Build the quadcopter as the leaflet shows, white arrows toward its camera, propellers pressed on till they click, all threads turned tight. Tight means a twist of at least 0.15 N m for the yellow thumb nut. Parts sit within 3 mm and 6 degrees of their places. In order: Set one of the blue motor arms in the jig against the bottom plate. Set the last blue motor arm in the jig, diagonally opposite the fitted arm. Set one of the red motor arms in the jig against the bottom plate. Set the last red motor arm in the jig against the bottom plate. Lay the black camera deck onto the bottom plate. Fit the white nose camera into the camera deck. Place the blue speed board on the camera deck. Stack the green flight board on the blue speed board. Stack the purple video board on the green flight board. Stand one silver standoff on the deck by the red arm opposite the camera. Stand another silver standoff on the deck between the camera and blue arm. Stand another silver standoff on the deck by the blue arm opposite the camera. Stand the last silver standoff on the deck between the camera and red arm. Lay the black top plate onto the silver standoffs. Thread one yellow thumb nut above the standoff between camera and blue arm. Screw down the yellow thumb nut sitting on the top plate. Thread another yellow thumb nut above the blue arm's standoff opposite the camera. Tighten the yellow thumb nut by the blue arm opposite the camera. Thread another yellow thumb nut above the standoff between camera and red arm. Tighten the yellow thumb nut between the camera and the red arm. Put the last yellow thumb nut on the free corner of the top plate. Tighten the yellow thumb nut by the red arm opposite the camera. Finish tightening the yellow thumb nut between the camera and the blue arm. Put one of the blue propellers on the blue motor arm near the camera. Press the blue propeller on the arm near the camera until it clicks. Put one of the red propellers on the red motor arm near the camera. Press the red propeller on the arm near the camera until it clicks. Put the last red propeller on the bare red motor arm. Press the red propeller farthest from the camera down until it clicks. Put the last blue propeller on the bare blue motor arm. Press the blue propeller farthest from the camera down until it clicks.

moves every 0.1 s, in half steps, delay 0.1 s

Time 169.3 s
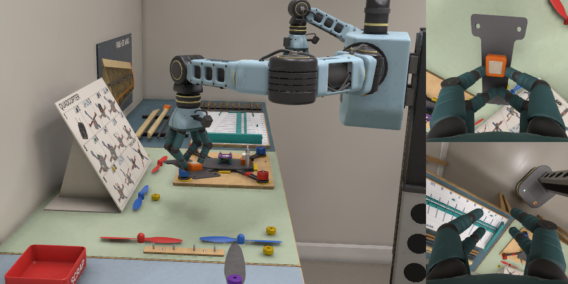C515 R571568738500600500545500411042t519471631i519529631m481529631r481471631e640546739 L488601571499600499409499458024t518518629i519477631m481495625r481507626e535543511

L588506648502630496500e440492565
L577506655503630497500
L567504659503630497500
L557504663501628499500
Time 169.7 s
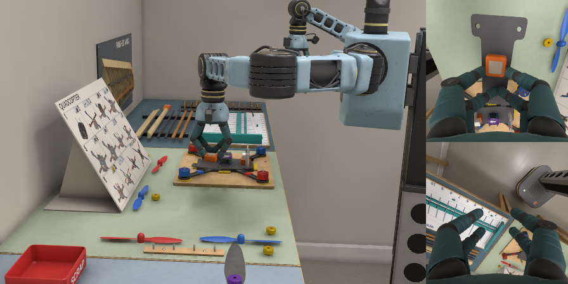C515 R571568738500600500545500411042t519471631i519529631m481529631r481471631e640546739 L501602596500600499405500530024t518518629i519477631m481495625r481507626e525541524

L550504667501628499500
L543506671501628499500e443498658
L537506671501628499500
L533508664501622499500
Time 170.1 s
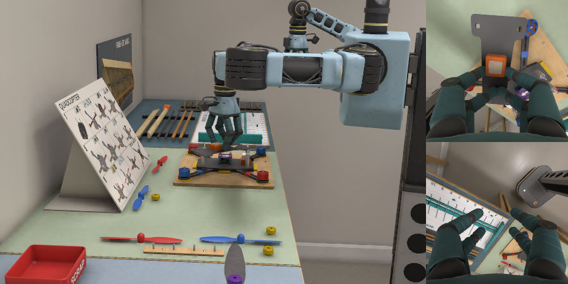C515 R571568738500600500545500411042t519471631i519529631m481529631r481471631e641546739 L508603623500600498449502586024t518518629i519477631m481495625r481507626e515541548

L531510649503610500500
L524516612503584500500
L516520573503556500500
L509516536
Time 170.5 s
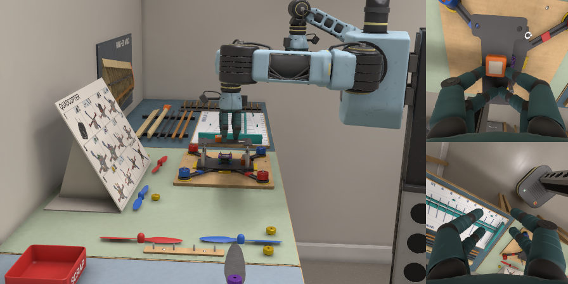C515 R571569738500600500545500411042t519471631i519529631m481529631r481471631e641546739 L511605644500600498499502600024t518518629i519477631m481495625r481507626e514543569

L505510514503512500500
L503504503503504500500t500487495i500524491m500505498
hold
hold
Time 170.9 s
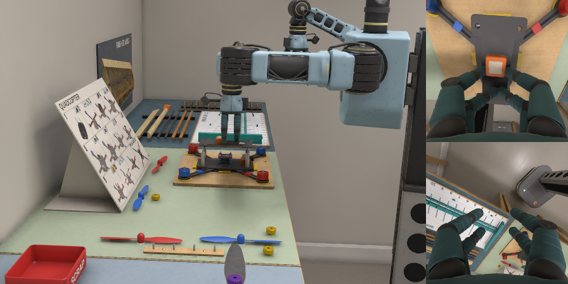C515 R571568738500600500545500411042t519471631i519529631m481529631r481471631e641546739 L512607646500600499505501600024t518518629i519477631m481495625r481507626e514544570

hold
L500500500500494500500
L500500500499490501500
L500502500499490501500
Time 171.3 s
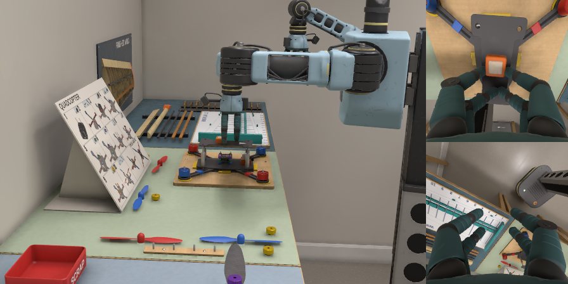C515 R571569738500600500545500411042t519471631i519529631m481529631r481471631e641546739 L512607647500600499502501600024t518517629i519477631m481495625r481507626e514544571

L501504499
L501508499
L500512497
L500516497
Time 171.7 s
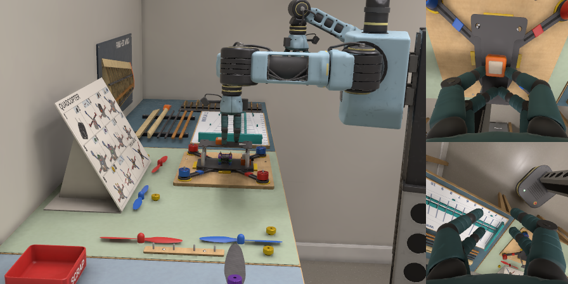C515 R571569738500600500545500411042t519471631i519529631m481529631r481471631e641546739 L512608647500600498500502600024t518517629i519477631m481495625r481507626e514544571

L500518497
L500520497
L500518497
L501510499
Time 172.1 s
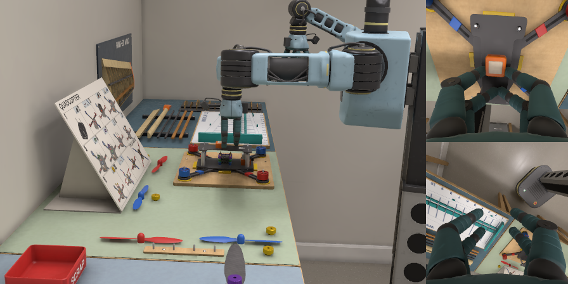C515 R571569738500600500545500411042t519471631i519529631m481529631r481471631e641546739 L511611647500600498500502600024t518517629i519477631m481495625r481507626e514546572

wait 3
Lt500493498i500512497m500502499r500496498
L501498499t499500500i500499500m500501500r500501500
L501496499t500502500i500498500m500498500r500502500
L500492497t500504500i500496499m500496500r500504500
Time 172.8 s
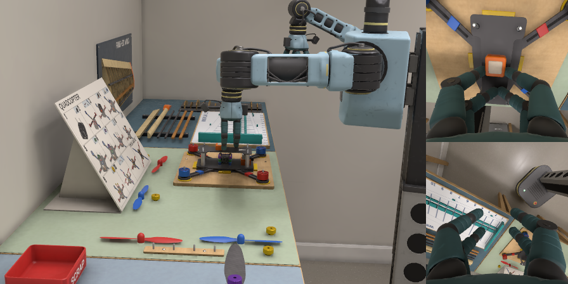C515 R571569738500600500545500411042t519471631i519529631m481529631r481471631e641546739 L512612647500600498500502600026t518518629i519475632m481495625r481509627e514546572

L502480496t501509501i500494500m500486503r500512502
L502472496t501509501i500494499m500483504r500515503
L502476496t500506502i500498500m500483505r500514504
L501484499t500503501i500501500m500488503r500510503
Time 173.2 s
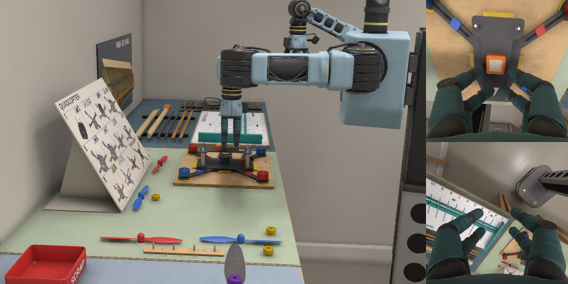C515 R571569738500600500545500411042t519471631i519529631m481529631r481471631e641546739 L512609647500600498500502600040t519527630i519470631m481482628r481519629e514545571

L501494499m500492502r500506502
Lr500504501
hold
Lm500498500
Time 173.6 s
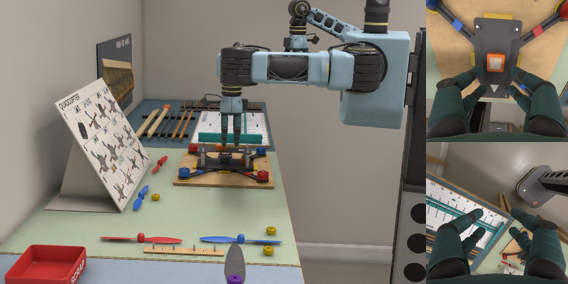C515 R571569738500600500545500411042t519471631i519529631m481529631r481471631e641546739 L512608647500600498500502600040t518528631i519472631m481472631r481528631e514544571

Lr500501500
hold
L502498496
hold
L500498494
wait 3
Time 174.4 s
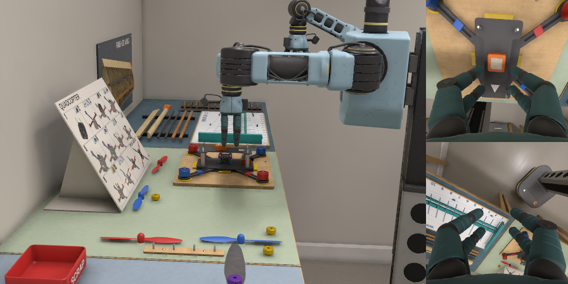C515 R571569738500600500545500411042t519471631i519529631m481529631r481471631e641546739 L511608646500600498500502600040t518528631i519472631m481471631r481528631e514544571

L503486492500498500500t500495500i500505500m500504500r500495500
L505472479500494497500
L512466442500480494500m500504500
L520470402502464490500i500504499m500503499r500496499
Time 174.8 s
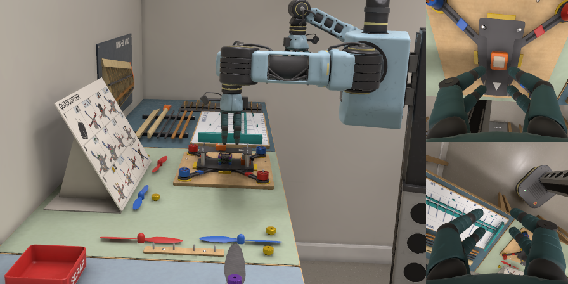C515 R571569738500600500545500411042t519471631i519529631m481529631r481471631e641546739 L512605643501600498496502600032t518524631i519476631m481475631r481524631e514543568

L525486364503450489500t500493498i500511497m500511498r500489497
L529500341503442486500t500499500i500501500m500502500r500499500
L532514330505438485500m500500501r500502501
L533518328506436483500t500503501
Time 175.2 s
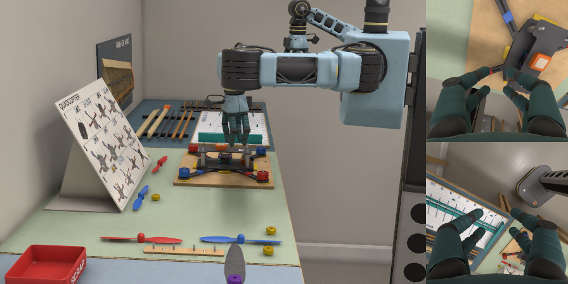C515 R571568738500600500545500411042t519471631i519529631m481529631r481471631e641546739 L516604620507600503466500594025t518521631i519480630m481479630r481520630e516544542

L535520327506436483500
L535520327508436485500
L536522326509436486500i500499500
L536522326510436488500
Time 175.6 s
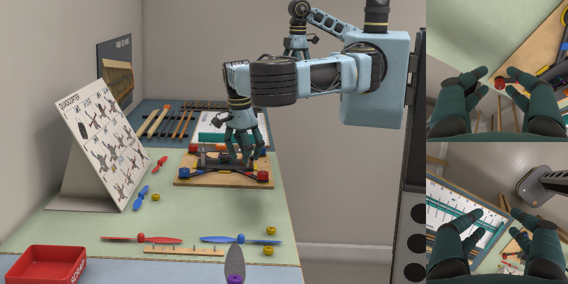C515 R571569738500600500545500411042t519471631i519529631m481529631r481471631e641546739 L521607592513598512435499576029t518523631i519478631m481477631r481523631e535546512

L536522326510436488500
Re500498500 L538520327512436489500e719496412
L538520327513436490500e724494443
L536522331513436493500e714496474
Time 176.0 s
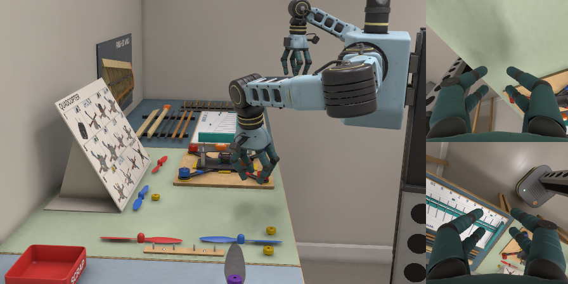C515 R571568738500600500545500411042t519471631i519529631m481529631r481471631e641546739 L527610563512596524412499547029t518523631i519477631m481477631r481523631e570545494

L535524338513440493500e690492500
L533526354511444495500e652492516
L526528388509458497500e603494519
L516528427504474499500e558498512
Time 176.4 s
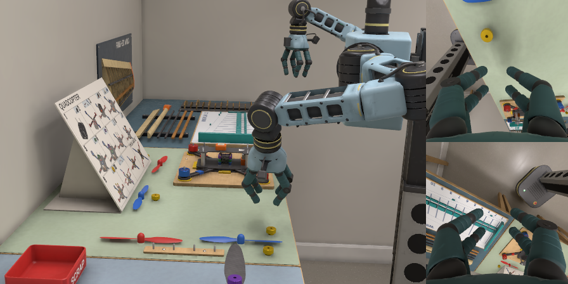C515 R571568738500600500545500411042t519471631i519529631m481529631r481471631e640546739 L531614539506594535401499517029t518523631i519477631m481477631r481523631e598544495

L508520462500486500500
L503512483
hold
hold
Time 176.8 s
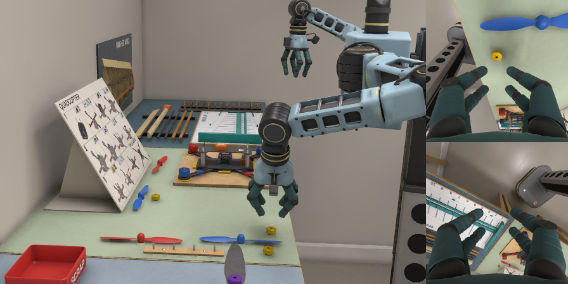C515 R571568738500600500545500411042t519471631i519529631m481529631r481471631e641545739 L532617535503593536401499511029t518523631i519477631m481477631r481523631e601544496

hold
hold
hold
L500500500
L500500503
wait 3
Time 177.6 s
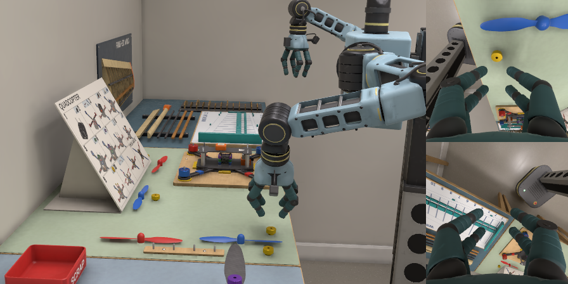C515 R571568738500600500545500411042t519471631i519529631m481529631r481471631e641545739 L532617535503594535401500511029t518523631i519477631m481477631r481523631e601544496

hold
L501512499501500499500
L501524499
L503538497
L500542497
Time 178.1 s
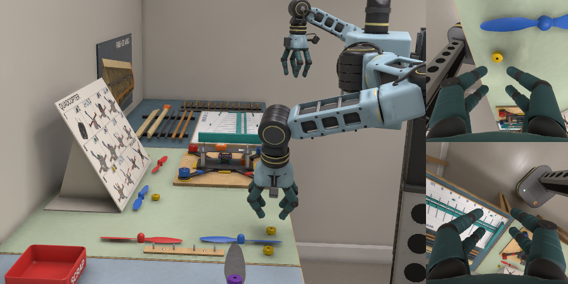C515 R571568738500600500545500411042t519471631i519529631m481529631r481471631e641545739 L532619535504593536401500511029t518523631i519477631m481477631r481523631e599544495

L501538499
L501530499
L501518499
hold
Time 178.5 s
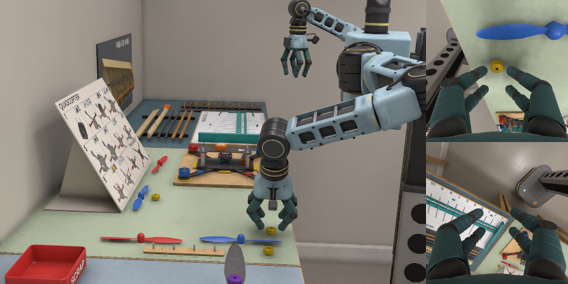C515 R571568738500600500545500411042t519471631i519529631m481529631r481471631e641545739 L532626535504593536401500511029t518523631i519477631m481477631r481523631e597544495

hold
hold
Lt500495500i500505500m500505500r500494500
hold
Lt500495500i500505500m500505500
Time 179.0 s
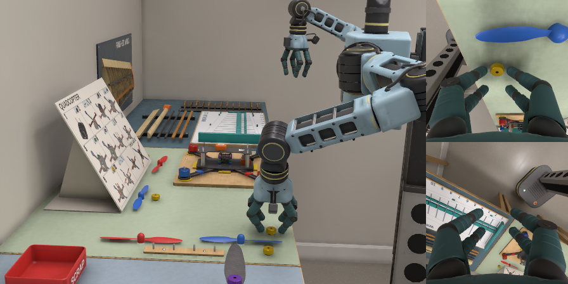C515 R571568738500600500545500411042t519471631i519529631m481529631r481471631e641545739 L532626535504593536401500511023t518520631i519480631m481480631r481520631e597544495

Lt500495500i500505500m500505500r500494500
Lt500495500i500505500m500505500
Lt500497499i500504499m500504499r500495499
Lt500494497i500512495m500510496r500490495
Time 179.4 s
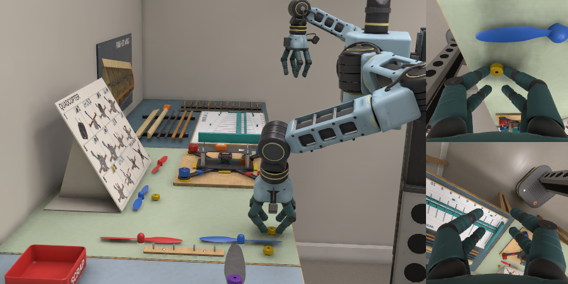C515 R571568738500600500545500411042t519471631i519529631m481529631r481471631e641545739 L532626535504593536401500511018t518516632i519482632m481485631r481515631e597544495

Lt500489495i500519492m500516493r500484492
Lt500488495i500520491m500515493r500485492
Lt500487495i500520492m500511495r500489495
hold
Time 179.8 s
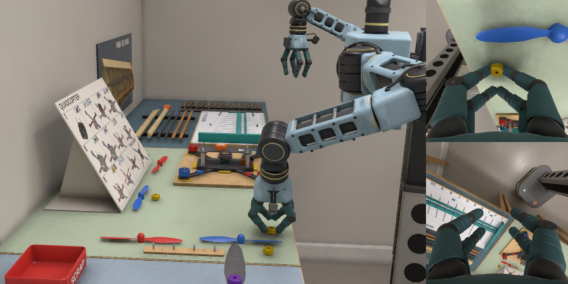C515 R571568738500600500545500411042t519471631i519529631m481529631r481471631e641545739 L532626535504593536401500511015t518516630i519484631m481494627r481506627e597544495

hold
L498486507
L495474518500498500500e503504500
L481462553500490500500e485506495
L468460588500480500500e461512493
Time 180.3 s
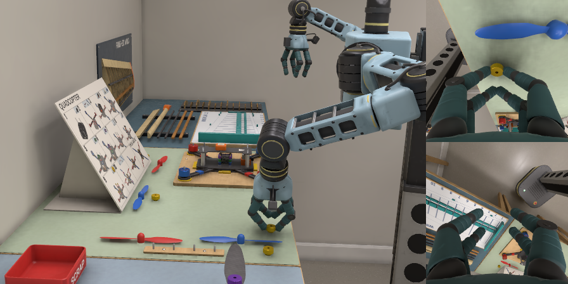C515 R571568738500600500545500411042t519471631i519529631m481529631r481471631e641545739 L532624536504593536401500510015t518516630i519484631m481494628r481505627e597544494

L454460623500472500500
L445462643500468500500
L443464653501466501500
L446466658503464500500
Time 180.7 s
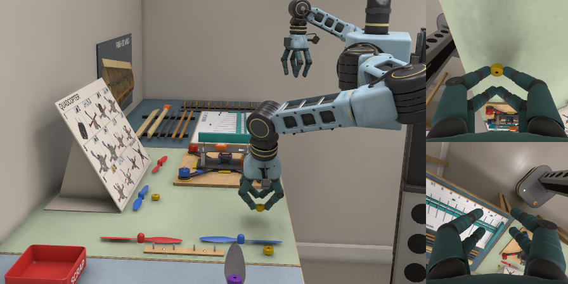C515 R571568738500600500545500411042t519471631i519529631m481529631r481471631e641546739 L524617556499594535400500495015t518516630i519484631m481494628r481505627e581546493

L453466663503464500500
L461466666503464500500
L471464668501464501500
L481464669503462503500e327492594
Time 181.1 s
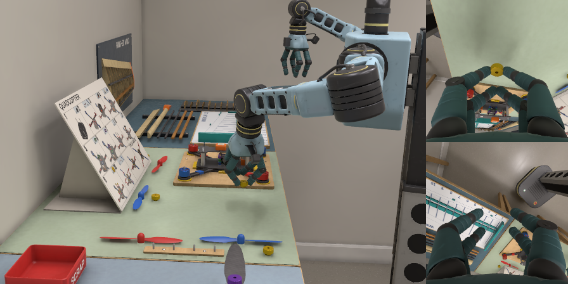C515 R571568738500600500545500411042t519471631i519529631m481529631r481471631e640546739 L516612583492594534403501475015t518516630i519484631m481494628r481505627e552546500

L493464671503462503500e335484620
L506464670501464501500e347482644
L516466669501464501500e367480659
L525466669501464501500e387484675
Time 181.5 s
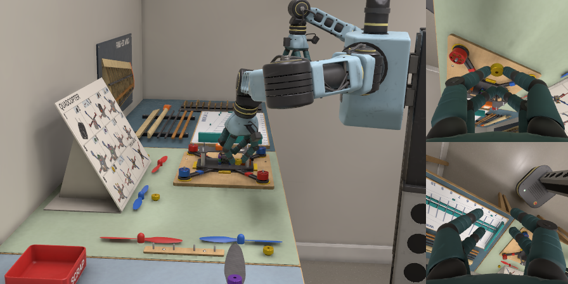C515 R571568738500600500545500411042t519471631i519529631m481529631r481471631e641545739 L514606611485594531411500455015t518516630i519484631m481494628r481505627e526544522

L532466668503464503500e412482684
L535468665503464500500e439484695
L535482654503468500500
L530498637503472500500
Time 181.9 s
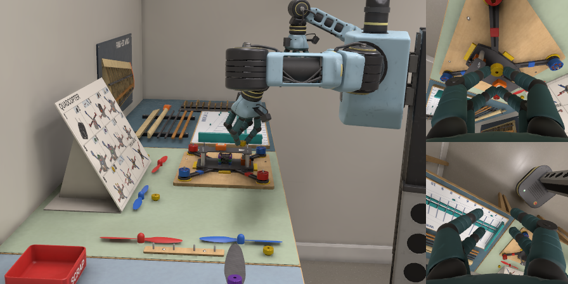C515 R571569738500600500545500411042t519471631i519529631m481529631r481471631e641546739 L519601638478594527422500438015t518516630i519484631m481494628r481505627e514541553

L524518596501480501500
L513528554
L506524521501494501500
L501516504503498500500
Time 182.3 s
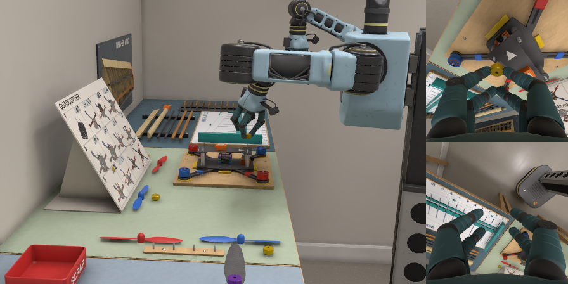C515 R571569738500600500545500411042t519471631i519529631m481529631r481471631e641546739 L522604654475594525429500429015t518516630i519484631m481494628r481505627e514543568

L501506499
hold
hold
hold
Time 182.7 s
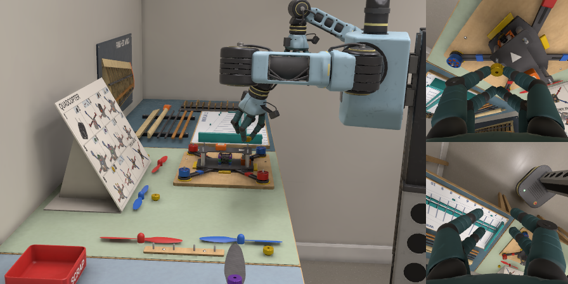C515 R571569738500600500545500411042t519471631i519529631m481529631r481471631e641546739 L522605655475593525430500429015t518516630i519484631m481494628r481505627e514544568

hold
L502498496
hold
L502498496
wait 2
L502502496
L502506496
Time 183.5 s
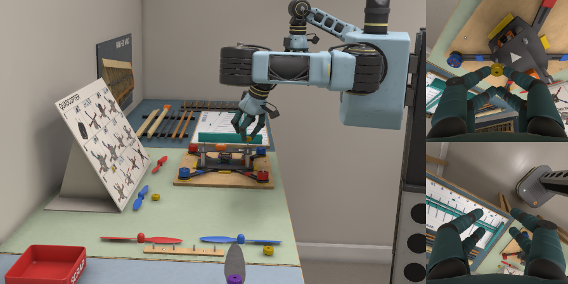C515 R571569738500600500545500411042t519471631i519529631m481529631r481471631e641546739 L522605654475593525430500429015t518516630i519484631m481494628r481505627e514544568

L502512496
L501514499
L501518499
L501518499
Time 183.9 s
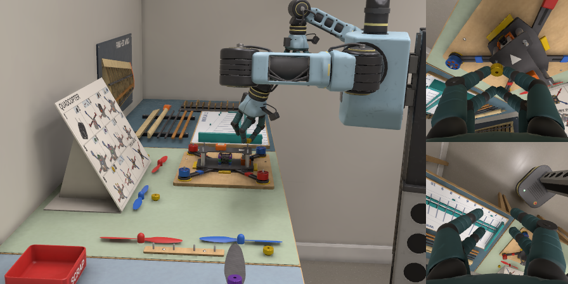C515 R571569738500600500545500411042t519471631i519529631m481529631r481471631e641546739 L522607654475593525430500429015t518516630i519484631m481494628r481505627e514545568

L503514497
hold
hold
hold
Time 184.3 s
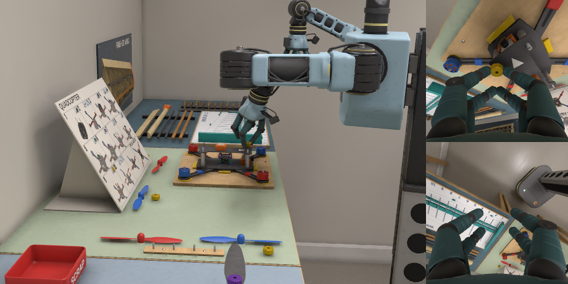C515 R571569738500600500545500411042t519471631i519529631m481529631r481471631e641546739 L522609654475593525430500429015t518516630i519484631m481494628r481505627e514546568

hold
L501498499500516500500
L503498500500536500500
L506500500500566500500e498492474
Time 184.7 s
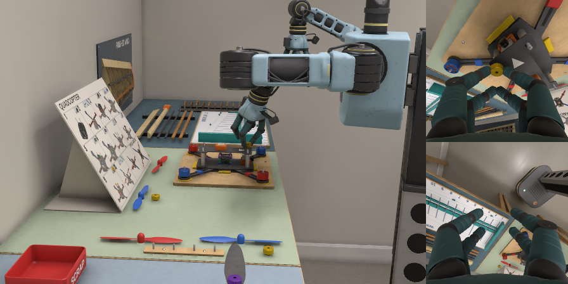C515 R571569738500600500545500411042t519471631i519529631m481529631r481471631e641546739 L523609655477593527424500435015t518516630i519484631m481494628r481505627e514546567

L510500502500592500500
L511500500500618500500
L514498500501636499500
L514498498501646499500t500488496i500521491
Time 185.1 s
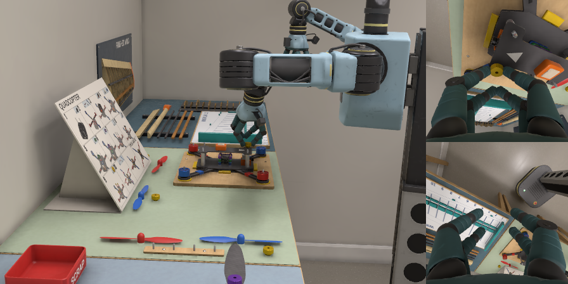C515 R571569738500600500545500411042t519471631i519529631m481529631r481471631e641546739 L525610655497594534401500489015t518515630i519484631m481494628r481505627e513546562

L514498495503650500500
L513498493503652500500
L513500490501652499500
L510498488501654499500
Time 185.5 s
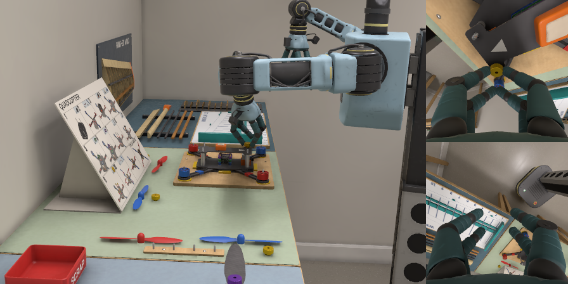C515 R571568738500600500545500411042t519471631i519529631m481529631r481471631e641546739 L528609655524594525427501568015t518515631i519483631m481494628r481505627e514549564

L508498485501654499500
L505498485501654499500
L502500484501652499500
L499500484500652500500
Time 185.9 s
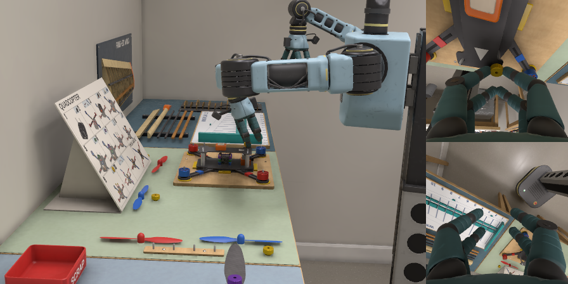C515 R571569738500600500545500411042t519471631i519529631m481529631r481471631e641546739 L529610652536593498506500600015t518515631i519483631m481494628r481505627e515551577

L496498484500652500500
L493498484499654501500
L490498487499654501500
L488498490499654501500
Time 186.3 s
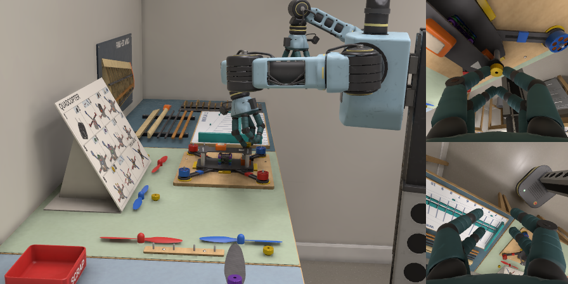C515 R571569738500600500545500411042t519471631i519529631m481529631r481471631e641546739 L527610649521593471580500560015t518515631i519484631m481494628r481505627e519549588

L487498493499652501500
L486498497500652500500
L486498500500652500500
L489498502500654500500
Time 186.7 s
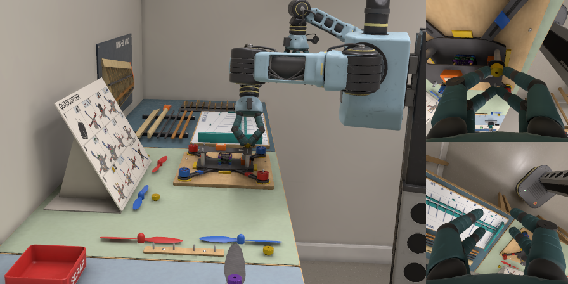C515 R571569738500600500545500411042t519471631i519529631m481529631r481471631e641546739 L524610648492594466597500477015t518516631i519484631m481494628r481505627e520546592

L489498505499654501500
L491500508500652503500
L493500510500652500500
L497498511500652500500
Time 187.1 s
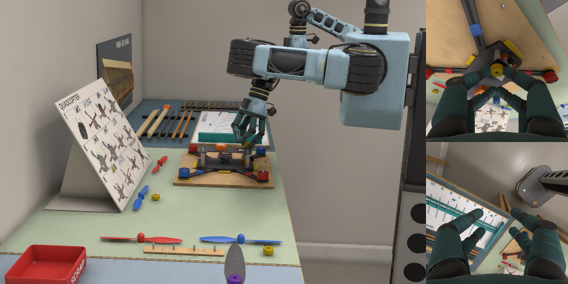C515 R571569738500600500545500411042t519471631i519529631m481529631r481471631e641546739 L522610650468593485544501410015t518516631i519484631m481494628r481505627e518541587

L498498510500644500500
L501498507500604500500
hold
hold
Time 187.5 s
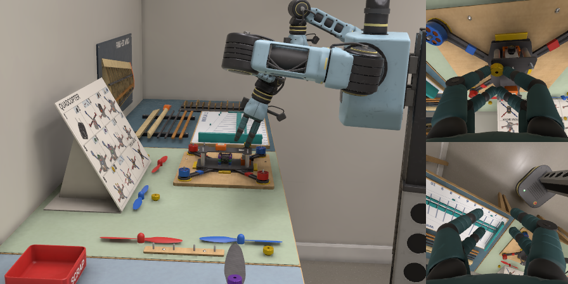C515 R571569738500600500545500411042t519471631i519529631m481529631r481471631e641546739 L521610652465593508481501402015t518516631i519484631m481494628r481505627e516538579

hold
hold
hold
L501500499500496500500t500494498i500511496m500505498r500495498
L500500497500490500500t500501500i500501500m500499500r500499500
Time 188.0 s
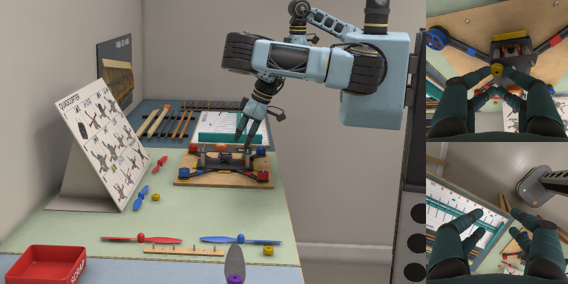C515 R571569738500600500545500411042t519471631i519529631m481529631r481471631e641546739 L521610653465593508479500402016t518516631i519484631m481494628r481505627e516538579

L502500496499474501500t500502500i500498500m500498500r500502500
L500498494499456501500t500504500i500496500m500496500r500504500
L500498492499430501500t500505500i500494500m500492501r500510501
L500498489500406500500t500505500i500494500m500490502r500512502
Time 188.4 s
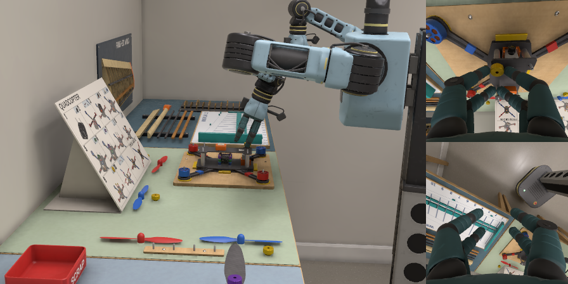C515 R571569738500600500545500411042t519471631i519529631m481529631r481471631e641546739 L521610652464593499501500400023t518520631i519480631m481490628r481509628e517538582

L505500485500382500500t500502500i500497500m500490503r500511503
L508500485500366500500m500493502r500508502
L512500486499356501500i500501500m500495502
L513498488500352503500m500497501r500503501
